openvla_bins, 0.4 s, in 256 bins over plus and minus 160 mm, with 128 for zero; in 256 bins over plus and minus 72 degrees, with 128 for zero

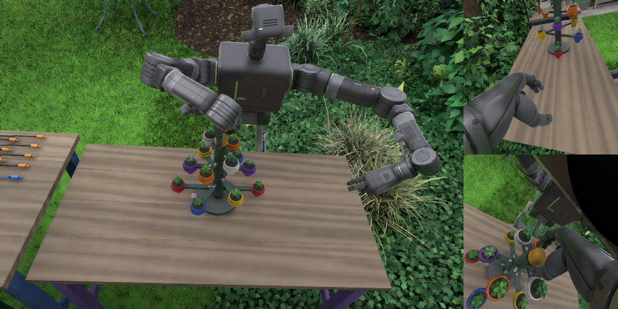R -33 -52 936, -8 66 74, 16 -73 67, 48, tips 15 15 125, 23 78 125, 6 79 126, -10 41 66, -21 40 59. L 457 101 1052, -24 33 91, 90 -28 33, 60, tips 15 -9 124, 24 -84 125, 6 -84 125, -10 -40 66, -21 -39 59. Base. Camera 998, 7 -67 -74

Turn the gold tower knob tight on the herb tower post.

127 129 128 128 128 128 129 128 128 128 128 128 128 128 128 128 128 128 128 128 128 128 128 128 128 128 128 128 158 128 128 128 128 128 128 128 128 128 128 128 128 128 128 128 128 128 128
